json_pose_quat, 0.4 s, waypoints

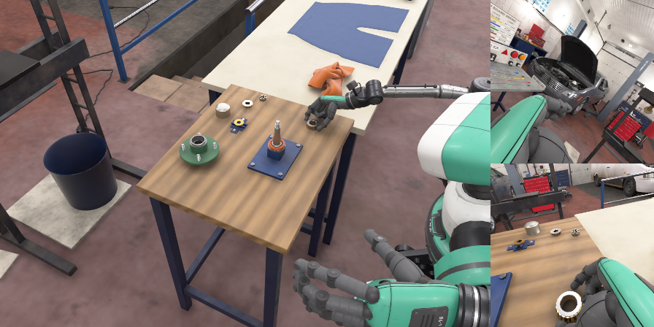R 495 -426 865, 47 51 -72, 74 -67 0, 32, tips 15 14 124, 15 80 125, 6 44 74, -10 40 66, -22 39 60. L 401 382 1323, 73 -64 -25, -68 -71 -17, 96, tips 15 12 123, 21 -106 124, 4 -106 125, -13 -107 122, -28 -104 102. Base. Camera 440 675 1763, 19 -68 -71, -97 -25 -1
{"right": {"position": [0.495, -0.426, 0.865], "rotation": [0.149, -0.848, -0.375, -0.344], "gripper": 0.032, "thumb": [0.015, 0.014, 0.124], "index": [0.015, 0.080, 0.125], "middle": [0.006, 0.044, 0.074], "ring": [-0.010, 0.040, 0.066], "little": [-0.022, 0.039, 0.060]}, "left": {"position": [0.401, 0.382, 1.323], "rotation": [0.166, 0.713, -0.341, 0.590], "gripper": 0.096, "thumb": [0.015, 0.012, 0.123], "index": [0.021, -0.106, 0.124], "middle": [0.004, -0.106, 0.125], "ring": [-0.013, -0.107, 0.122], "little": [-0.028, -0.104, 0.102]}, "base": [0.000, 0.000, 0.000]}

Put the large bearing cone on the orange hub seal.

{"right": {"position": [0.495, -0.426, 0.864], "gripper": 0.023, "thumb": [0.015, 0.020, 0.124], "index": [0.015, 0.073, 0.125], "ring": [-0.010, 0.040, 0.065], "little": [-0.021, 0.039, 0.059]}}
